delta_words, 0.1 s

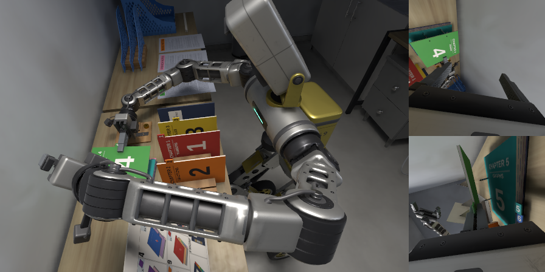R -327 631 526, 0 21 -98, 0 98 21, 3. L -291 398 281, -67 49 55, -63 -77 -9, 110. Base. Camera 728, -4 74 68, 100 5 0

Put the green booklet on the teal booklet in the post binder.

R right 1 down 8 near 1 tipaway 0 close 3 L right 0 tipaway 0 B500500500
